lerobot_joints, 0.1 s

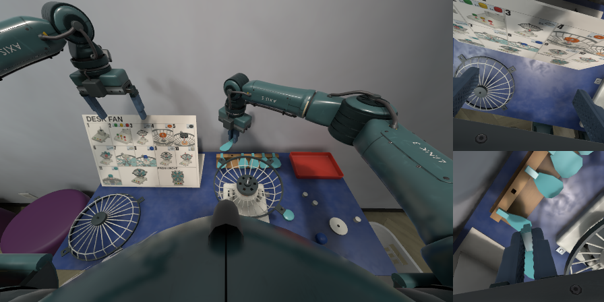R joints 83 11 -89 66 -96 86 -85, 543 -28 978, 1 2 -100, -64 -77 -2, 11. L joints 103 54 -90 90 -82 101 -144, 490 309 1126, -1 1 -100, -1 -100 -1, 110. Torso joints 462. Base. Head 0 48. Camera 108 0 1388, 67 0 -74, 0 -100 0
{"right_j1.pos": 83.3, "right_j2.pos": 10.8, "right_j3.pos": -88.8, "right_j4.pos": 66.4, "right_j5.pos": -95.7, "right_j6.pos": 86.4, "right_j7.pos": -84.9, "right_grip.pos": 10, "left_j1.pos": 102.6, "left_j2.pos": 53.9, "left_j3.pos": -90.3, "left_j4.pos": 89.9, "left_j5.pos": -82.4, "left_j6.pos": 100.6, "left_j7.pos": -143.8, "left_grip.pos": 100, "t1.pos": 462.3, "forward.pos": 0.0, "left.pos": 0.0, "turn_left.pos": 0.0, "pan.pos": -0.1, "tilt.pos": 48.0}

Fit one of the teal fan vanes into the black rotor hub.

{"right_j1.pos": 84.6, "right_j2.pos": 15.2, "right_j3.pos": -87.1, "right_j4.pos": 76.4, "right_j5.pos": -94.6, "right_j6.pos": 89.1, "right_j7.pos": -55.0, "right_grip.pos": 0, "left_j1.pos": 102.6, "left_j2.pos": 53.9, "left_j3.pos": -90.3, "left_j4.pos": 89.9, "left_j5.pos": -82.4, "left_j6.pos": 100.6, "left_j7.pos": -143.7, "left_grip.pos": 100, "t1.pos": 462.3, "forward.pos": 0.1, "left.pos": 0.1, "turn_left.pos": 0.0, "pan.pos": -0.2, "tilt.pos": 48.0}
